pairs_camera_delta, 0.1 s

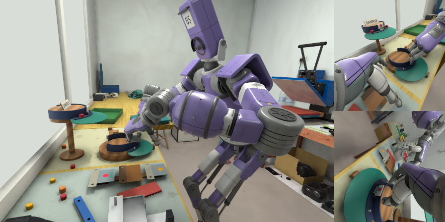R -139 96 798, -52 85 8, 25 24 -94, 28, tips 15 17 124, 15 76 125, 6 43 74, -10 40 66. L -95 112 641, 8 79 61, 96 9 -25, 72, tips 15 12 123, 15 -105 124, 7 -44 74, -10 -40 66. Base. Camera 379, 4 -97 -24

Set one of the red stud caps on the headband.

R: position x=-4 y=-11 z=+13 rotation rx=+0.3 ry=+4.3 rz=-2.1 grip=+1 thumb thumb_x=+0 thumb_y=+0 thumb_z=+0 index index_x=+0 index_y=+0 index_z=+0 middle middle_x=+0 middle_y=+0 middle_z=-1 ring ring_x=+0 ring_y=+0 ring_z=+0 | L: position x=-15 y=+5 z=-12 rotation rx=-0.6 ry=-0.6 rz=+0.2 grip=-24 thumb thumb_x=+0 thumb_y=-16 thumb_z=+2 index index_x=+0 index_y=+18 index_z=+2 middle middle_x=+0 middle_y=+0 middle_z=+0 ring ring_x=+0 ring_y=+0 ring_z=+0 | base forward=+0 left=+0 turn_left=+0.0
